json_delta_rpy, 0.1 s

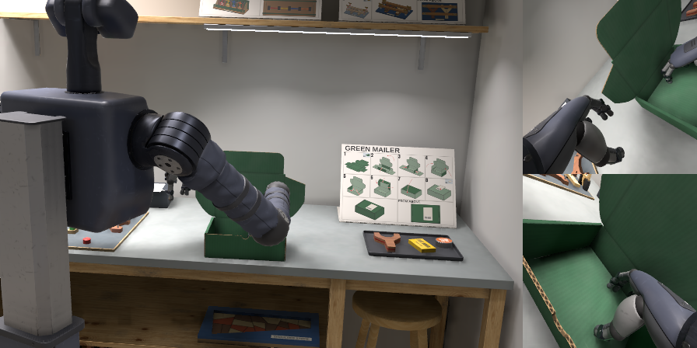R 644 -130 867, 1 0 -100, 69 73 1, 71, tips 14 4 125, 24 89 125, 6 90 126, -10 40 66, -22 39 60. L 556 110 1018, 1 0 -100, -100 -2 -1, 60, tips 15 -9 124, 24 -84 125, 6 -85 125, -10 -40 66, -21 -39 60. Base. Camera -881 -865 1504, 88 42 -23, 44 -90 3

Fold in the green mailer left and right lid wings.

{"right": {"grip": 0.58}, "left": {"position": {"x": 0.8, "y": 0.5, "z": 0.6}, "rotation": {"roll": -0.1, "pitch": 0.1, "yaw": 0.6}, "grip": 0.65}}
